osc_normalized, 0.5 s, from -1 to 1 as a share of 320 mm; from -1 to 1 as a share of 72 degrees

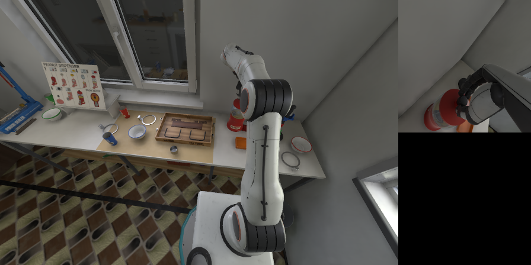R 748 -42 1062, 1 0 -100, 11 -99 0, 26, tips 21 40 177, 33 87 178, 9 88 178, -14 61 79, -31 60 72. Base. Camera 18 165 1589, 61 7 -79, 11 -99 0

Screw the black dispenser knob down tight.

[-0.001, 0.001, 0.003, -0.002, -0.001, 0.513, 0.45, -0.001, -0.009, 0.000, 0.000, 0.022, 0.000, 0.000, 0.022, 0.000, 0.001, -0.006, 0.023, 0.001, -0.009, 0.026, 0.000, 0.000, 0.000]
